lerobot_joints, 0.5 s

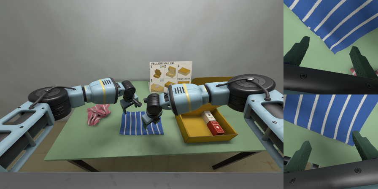R joints 101 19 -113 101 78 -66 49, 431 -57 912, 13 1 -99, 59 -80 7, 80. L joints 91 16 -100 72 79 -73 -83, 545 80 908, 11 1 -99, -60 79 -6, 80. Torso joints 507. Base. Head 0 42. Camera 111 0 1439, 74 0 -67, 0 -100 0
{"right_j1.pos": 100.6, "right_j2.pos": 18.9, "right_j3.pos": -113.4, "right_j4.pos": 100.6, "right_j5.pos": 78.2, "right_j6.pos": -66.1, "right_j7.pos": 48.8, "right_grip.pos": 73, "left_j1.pos": 91.2, "left_j2.pos": 15.6, "left_j3.pos": -100.0, "left_j4.pos": 72.2, "left_j5.pos": 79.2, "left_j6.pos": -72.8, "left_j7.pos": -83.0, "left_grip.pos": 72, "t1.pos": 507.1, "forward.pos": 0.0, "left.pos": 0.0, "turn_left.pos": 0.0, "pan.pos": 0.0, "tilt.pos": 42.0}

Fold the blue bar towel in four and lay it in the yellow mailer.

{"right_j1.pos": 92.2, "right_j2.pos": 9.0, "right_j3.pos": -113.1, "right_j4.pos": 89.3, "right_j5.pos": 72.3, "right_j6.pos": -64.8, "right_j7.pos": 81.2, "right_grip.pos": 73, "left_j1.pos": 85.4, "left_j2.pos": -1.9, "left_j3.pos": -102.1, "left_j4.pos": 43.1, "left_j5.pos": 81.4, "left_j6.pos": -66.2, "left_j7.pos": -124.1, "left_grip.pos": 72, "t1.pos": 507.0, "forward.pos": 0.1, "left.pos": -0.1, "turn_left.pos": 0.0, "pan.pos": 0.0, "tilt.pos": 42.0}
